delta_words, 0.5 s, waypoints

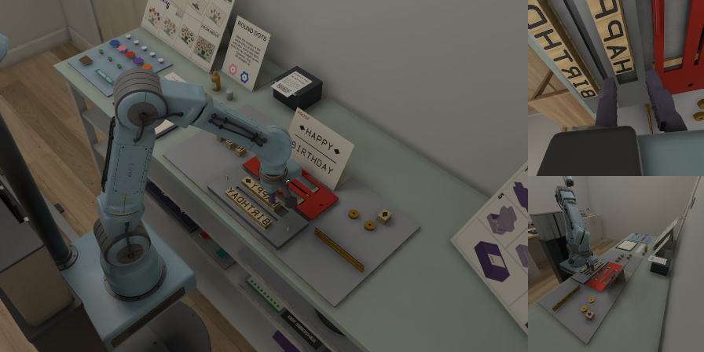R 26 1017 845, 2 100 1, 78 -2 63, 31. Camera 1087, 0 74 67, 100 0 0

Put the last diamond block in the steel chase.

R right 115 up 17 near 5 cw 36 open 3
